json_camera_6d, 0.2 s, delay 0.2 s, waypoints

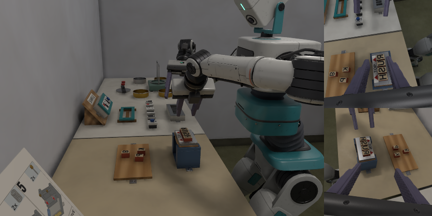R 66 -50 1095, -18 91 -38, -97 -8 25, 86. L 86 14 934, -7 53 85, 99 -3 10, 43. Base. Camera 505, 0 -95 -31
{"right": {"position": [0.066, -0.050, 1.095], "rotation": [-0.191, -0.412, -0.891, -0.966, -0.084, 0.246], "gripper": 0.086}, "left": {"position": [0.086, 0.014, 0.934], "rotation": [-0.077, -0.848, 0.524, 0.994, -0.027, 0.101], "gripper": 0.043}, "base": [0.000, 0.000, 0.000]}

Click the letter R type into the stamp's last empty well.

{"right": {"position": [0.066, -0.049, 1.096], "rotation": [-0.189, -0.413, -0.891, -0.966, -0.087, 0.245], "gripper": 0.086}, "left": {"position": [0.086, 0.009, 0.892], "rotation": [-0.079, -0.850, 0.521, 0.995, -0.031, 0.100], "gripper": 0.043}, "base": [-0.001, 0.000, 0.000]}
